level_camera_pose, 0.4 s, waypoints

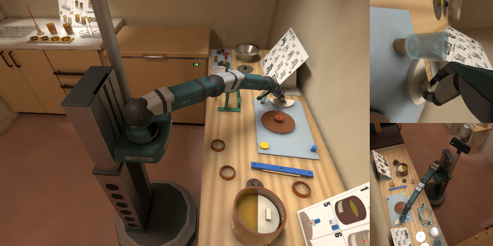R 557 826 1017, 67 71 -23, 27 6 96, 3, tips 16 33 124, 17 59 124, 7 44 66. Base. Camera 872, -3 70 71, 100 4 0
R639706504567571477527506596003t500500500i500500500m500500500 B500500500

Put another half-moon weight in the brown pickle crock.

R639698504567571476527506596000t501512496i501488496m500500497
